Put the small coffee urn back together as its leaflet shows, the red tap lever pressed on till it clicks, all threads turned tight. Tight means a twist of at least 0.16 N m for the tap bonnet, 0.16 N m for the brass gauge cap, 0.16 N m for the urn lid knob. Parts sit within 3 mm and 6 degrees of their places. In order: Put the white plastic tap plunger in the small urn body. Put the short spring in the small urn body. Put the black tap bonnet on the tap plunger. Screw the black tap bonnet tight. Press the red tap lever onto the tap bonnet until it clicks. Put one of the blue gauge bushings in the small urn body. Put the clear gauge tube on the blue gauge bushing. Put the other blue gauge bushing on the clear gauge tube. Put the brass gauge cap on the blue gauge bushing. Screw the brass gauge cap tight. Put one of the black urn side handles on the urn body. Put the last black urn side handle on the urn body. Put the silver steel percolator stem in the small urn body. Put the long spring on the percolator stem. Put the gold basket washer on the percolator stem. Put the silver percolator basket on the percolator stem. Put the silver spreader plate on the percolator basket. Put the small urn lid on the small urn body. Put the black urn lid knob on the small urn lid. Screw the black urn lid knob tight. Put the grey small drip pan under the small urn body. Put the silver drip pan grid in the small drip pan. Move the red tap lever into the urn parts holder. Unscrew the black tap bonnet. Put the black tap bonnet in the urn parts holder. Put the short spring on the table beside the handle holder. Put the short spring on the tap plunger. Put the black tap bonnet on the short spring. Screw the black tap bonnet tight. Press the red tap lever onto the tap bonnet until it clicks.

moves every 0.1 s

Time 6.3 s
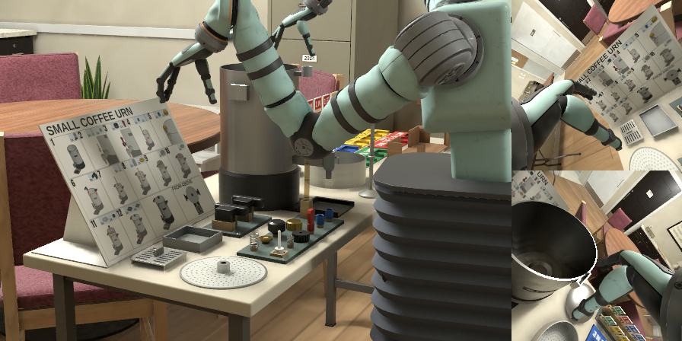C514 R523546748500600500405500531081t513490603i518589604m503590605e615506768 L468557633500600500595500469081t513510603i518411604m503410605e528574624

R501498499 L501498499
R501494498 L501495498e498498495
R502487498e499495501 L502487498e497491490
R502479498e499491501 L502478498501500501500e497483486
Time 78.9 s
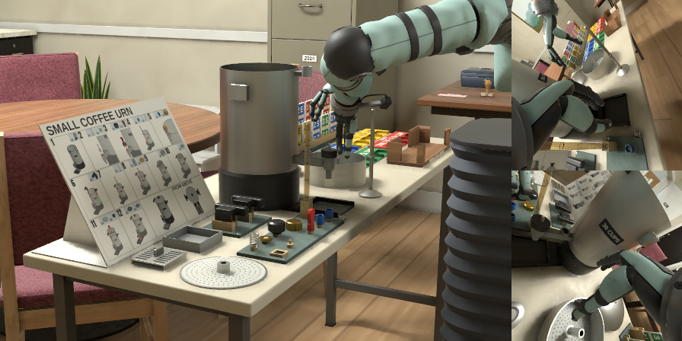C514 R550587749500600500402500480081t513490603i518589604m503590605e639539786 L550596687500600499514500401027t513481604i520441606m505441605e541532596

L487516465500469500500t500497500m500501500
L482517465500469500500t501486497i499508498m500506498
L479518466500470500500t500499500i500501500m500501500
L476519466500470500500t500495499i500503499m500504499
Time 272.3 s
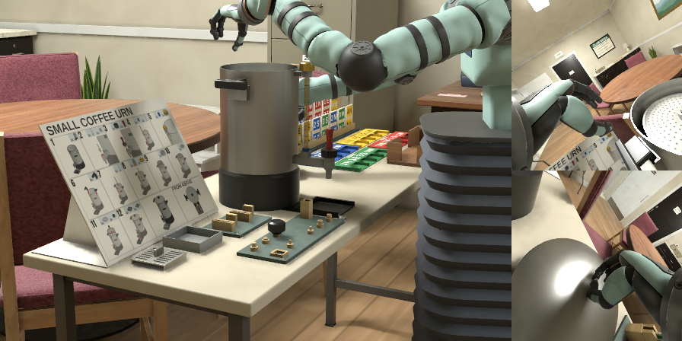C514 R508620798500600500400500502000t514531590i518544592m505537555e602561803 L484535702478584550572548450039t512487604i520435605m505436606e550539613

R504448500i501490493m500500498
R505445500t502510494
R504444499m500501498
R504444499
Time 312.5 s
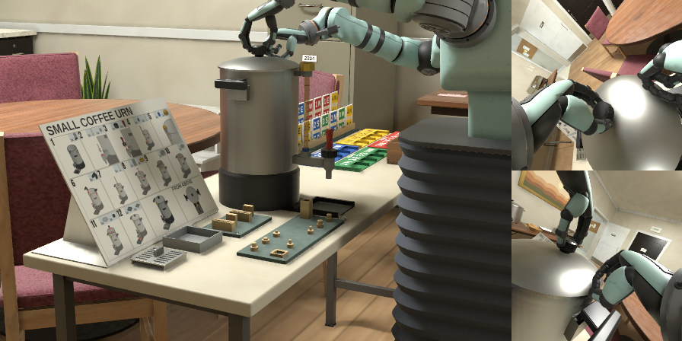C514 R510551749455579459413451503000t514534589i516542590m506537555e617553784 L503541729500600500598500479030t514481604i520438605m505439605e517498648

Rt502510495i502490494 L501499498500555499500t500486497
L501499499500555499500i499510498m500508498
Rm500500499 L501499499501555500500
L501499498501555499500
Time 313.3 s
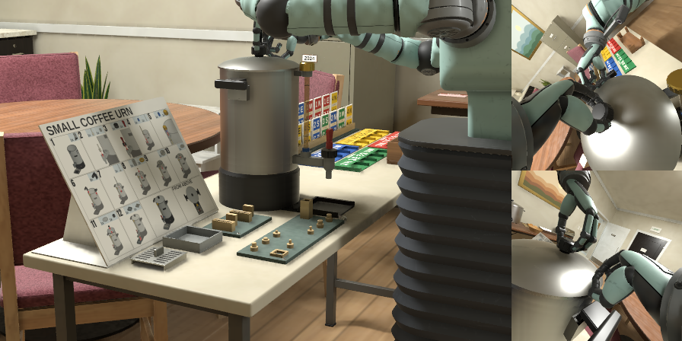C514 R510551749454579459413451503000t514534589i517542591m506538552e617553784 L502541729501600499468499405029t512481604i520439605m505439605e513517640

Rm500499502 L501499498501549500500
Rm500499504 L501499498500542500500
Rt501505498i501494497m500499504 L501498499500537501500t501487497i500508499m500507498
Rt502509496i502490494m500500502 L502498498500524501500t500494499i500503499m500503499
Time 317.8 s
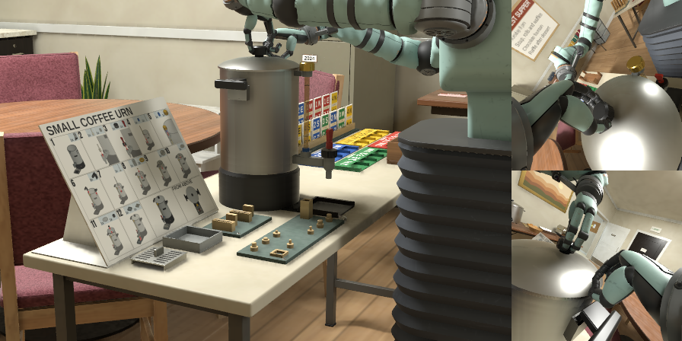C514 R510551749455579459413451503000t514534589i516542591m505538553e617553784 L502541729501600501415501447029t513482604i520440605m505440605e522511661

Lt499500500i500499500m500499500
L501498496499500502500t499500500i500498500m500498500
L501498496499497502500t499500499i500497500m500497500
L500498497499484501500t499501500i500497500m500497500
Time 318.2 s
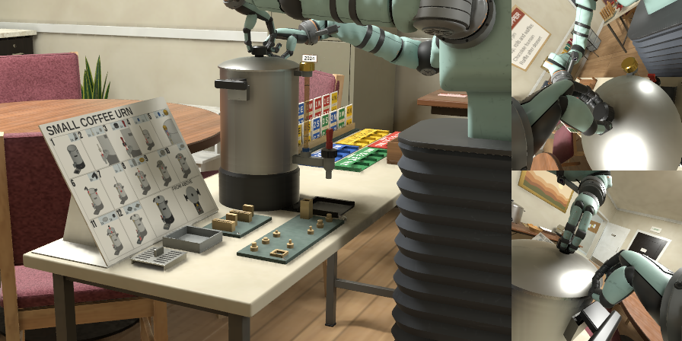C514 R510551749455579459413451503000t514534589i516542591m505538553e617553784 L503541729500600500413500451034t512484604i520438605m505438605e524510663

L501498497500469500500t500502500i500496500m500496500
Ri502490493 L501499496501461500500t500502500
L500499497500454500500
L500499498500449500500
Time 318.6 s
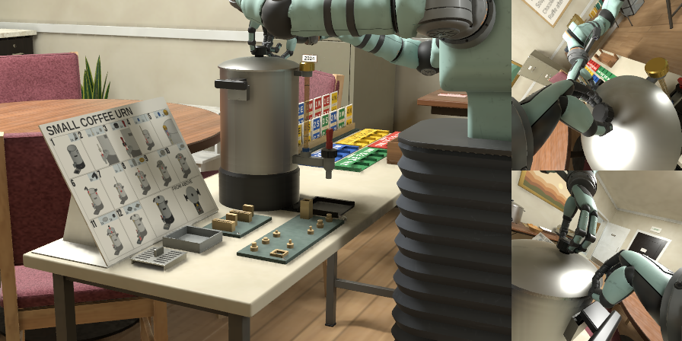C514 R510551749455579459413451503000t514534589i516542591m505538553e617553784 L503541729500600499453499412039t512486604i520434605m505435605e514518645

L500499498501447500500t501501500
L500499498502446500500
L501499498501446500500e497484491
R500502497 L501498498501447500500
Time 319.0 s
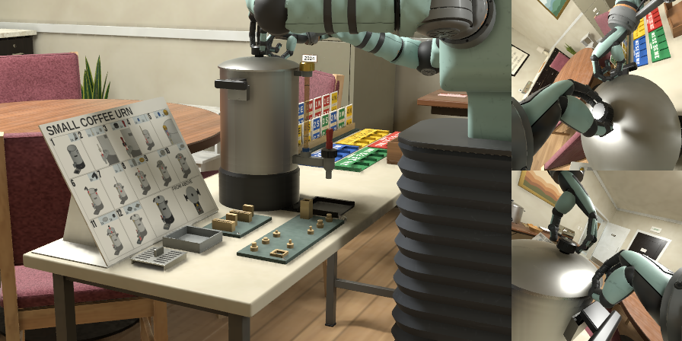C514 R510551749454579459413451503000t514534589i516542591m505538553e617553784 L503541728500600499533499406040t513487604i520434605m505434605e511514635

L500498499501447500500
L500498499500446500500
Rt502506497i501494496m500500498 L500498499500446501500
Rt501500500i500499499 L500498499500446501500t500497500i500503500m500503500
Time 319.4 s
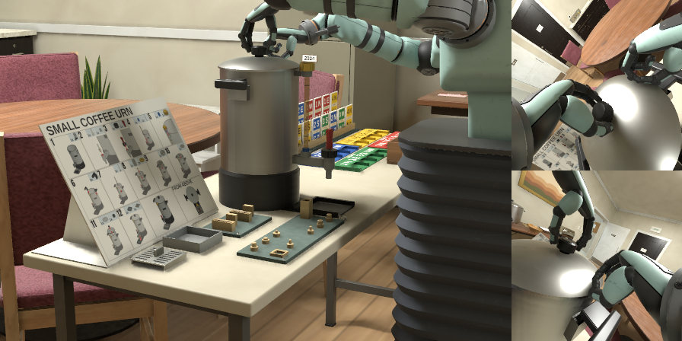C514 R510551749454579459413451503000t514535589i517542591m505538553e617553784 L503542729501600500592499460040t513487604i520434605m505434605e514502644

Rm500500501 L500498498499446501500t500495500i500505500m500505500
Rm500499503 L500497498499451501500
Rt501502499i501497498m500499504 L500497498500470501500t500496500i500505500m500505500
Rt502506497i502492496 L501498498500494500500t500499500i500499500m500505500
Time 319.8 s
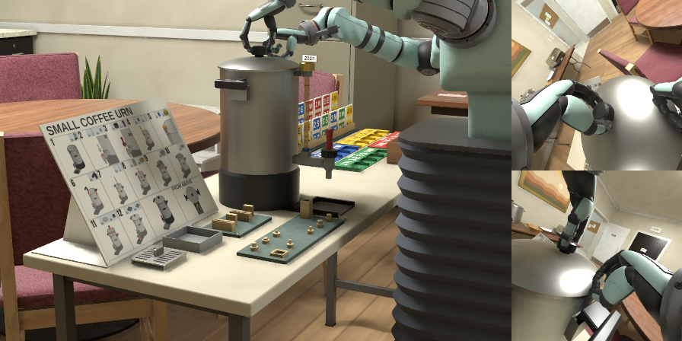C514 R510551749455579459413451503000t514535589i516543591m505537554e616553784 L503541729500600500597500525032t513483604i520438605m505439605e524492659

R499501497t502509496i502490494m500500501 L501499498499523499500t500497500i500502500m500501500
Rm500500499 L501500498499545499500t501491498i499505499m500504498
Ri502490494m500501498 L500499498500553500500t501485496i499508498m500507497
Rt502510496i502489494 L500499498501555500500i499509498m500508497
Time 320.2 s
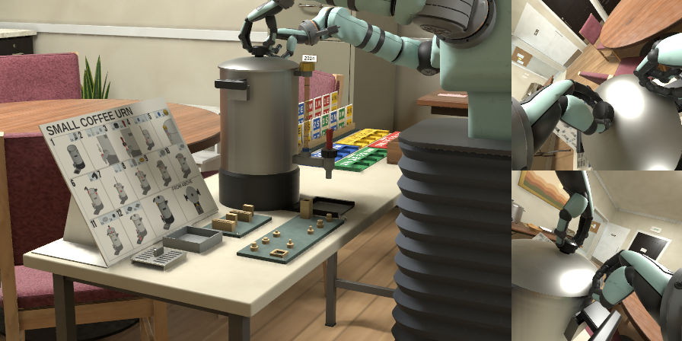C514 R510551749455579459413451503000t514535589i516542591m505537554e617553784 L503542729500600499596500471029t513481604i520438605m505439605e516500647

L501499499501555499500t501486497i499510498m500509498
Rt503510495m500500499 L501499499500555499500
L501499499500555500500
Ri502490493 L501499498501554500500
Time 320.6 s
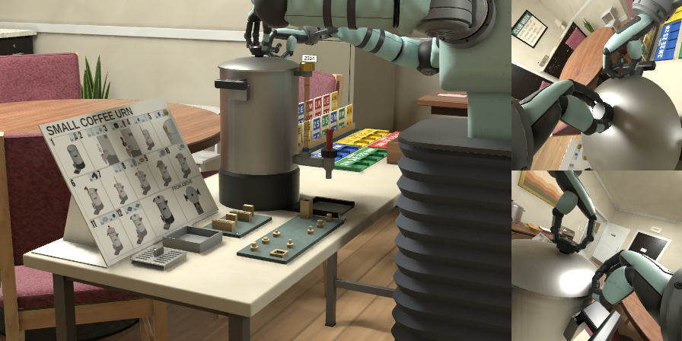C514 R510551749455579459413451503000t514534589i516542591m506538553e617553784 L503542729499600499542499409029t512481604i520439605m505440605e511513635

L501499498501554499500
L501499499500555499500e507516522
L501499499500555499500
L501499498500553499500
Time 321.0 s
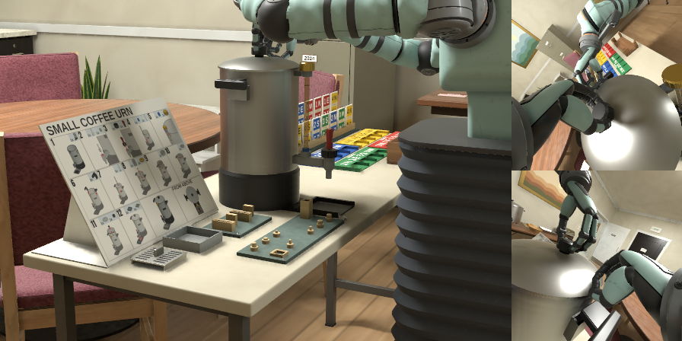C514 R510551749454579459413451503000t514534589i516542591m506538553e617553784 L502542729500600500461500408029t512481604i520440605m505440605e513519643

R500501497 L501499498500546500500
L501499498500539500500
L501498498500533501500t501489498i499505499m500505498
L502498497499519501500t500497500i500502500m500501500
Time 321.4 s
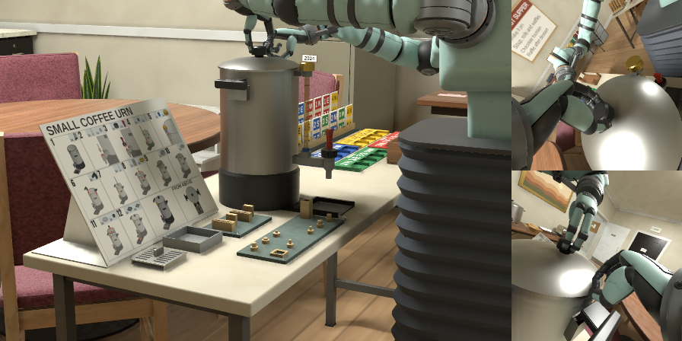C514 R510551749455579459413451503000t514534589i516542591m506538553e617553784 L502542729501600501414501448029t513481604i520440605m505440605e523511662

Lt499500500i500499500m500499500
L501498497499499501500t499501500i500498500m500498500
L501498497500495501500t499501500i500497500m500497500
L501498497500481500500t500502500i500497500m500497500
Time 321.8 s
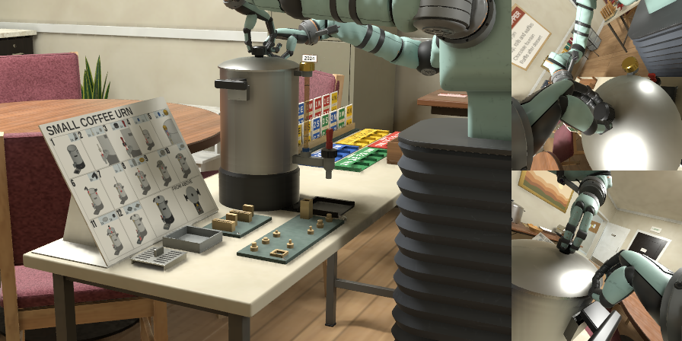C514 R510551749454579459413451503000t514535589i516542591m506538553e617553784 L502541729500600500413500450033t513484605i520438605m504438605e523510662

R499502497 L501499497500467500500t500503500i500497500m500496500
L501499496500460500500t500503499
L500499497500453500500
L500499498501448500500t500501500
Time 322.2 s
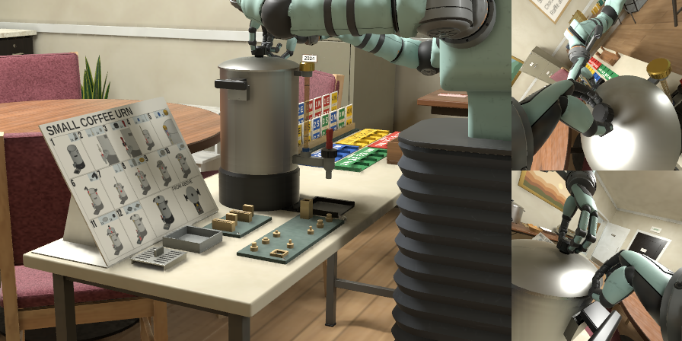C514 R510551749454579459413451503000t514534589i516542591m506538553e617553784 L503541729499600499457498410040t512487604i520435605m505435605e514518644

L500499498501446500500m501499500
L500499498501446500500
L500499499502447500500
L501499499502447500500
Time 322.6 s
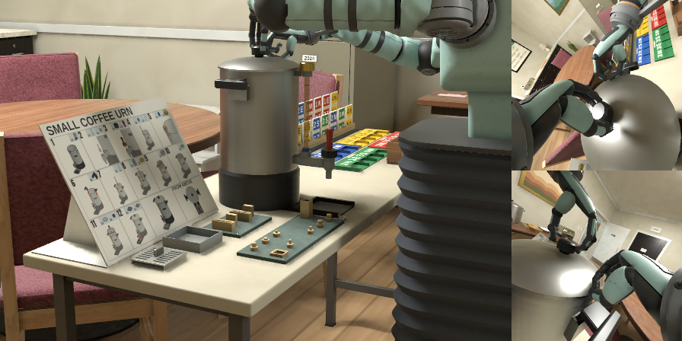C514 R510551749454579459413451503000t514534589i516542591m506538553e617553784 L503541729500600499537499407040t512487604i520435605m505434605e511512634

L500498499501446500500
L500498499500446500500
L500498499500446500500
L500498499500446500500t500495500i500504500m500505500
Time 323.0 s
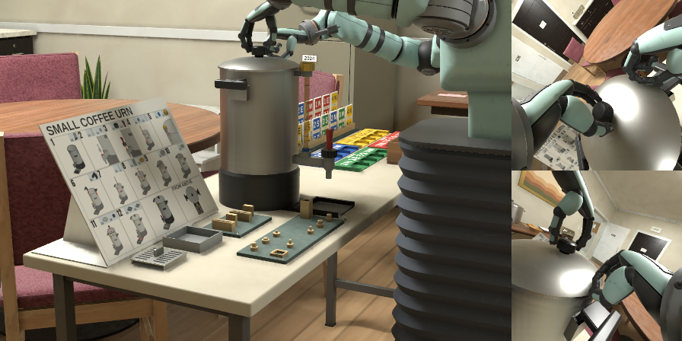C514 R510551749454579459413451503000t514534589i516542591m506538553e617553784 L503542729501600500593500464040t512487604i520435605m506434605e515500645

L500498498499446500500i500505500
R499501497 L500498498499454501500t500495500i500505500m500505500
L500498499499475501500t500495500i499500500m500505500
L501498498500492500500t500501500i500499500m500505500
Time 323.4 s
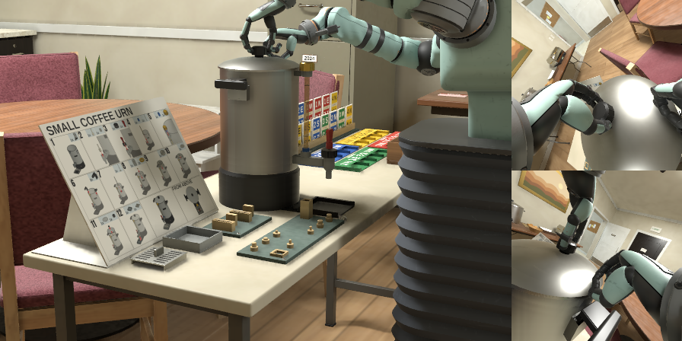C514 R510551749455579459413451503000t514534589i516542591m506538553e616553784 L503542729500600500597500526032t512483605i520438605m506439606e524491659

L500499497500498500500t501498499i500502499m500502499
Lt502491498i500506499m500505498
Lt502485497i499508499m499506498
R500502497 Lm499506498
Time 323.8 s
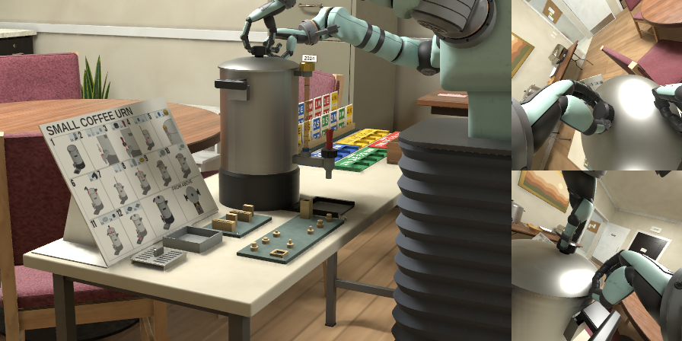C514 R510551749454579459413451503000t514534589i516542591m506538553e616553784 L503542729500600500596500527029t512482604i520440605m505440605e525491660

L501499499500508500500t502481495i499509498m499509497
L501499498500528500500t503475492i499513497m500512496
L500499498500545499500t503474491i499514496m500512495
L500499498500551499500t503473491i498515496m500514495
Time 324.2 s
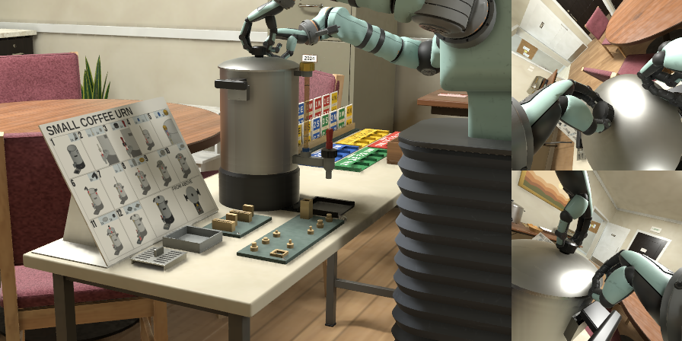C514 R510551749454579459413451503000t514534589i516542591m506538553e617553784 L503542729500600499598500479028t512480604i521440605m505440605e518496651

L500499499501551499500
L501499499501551499500
L501499499500551500500m500513495
R499501497 L501499499500552500500
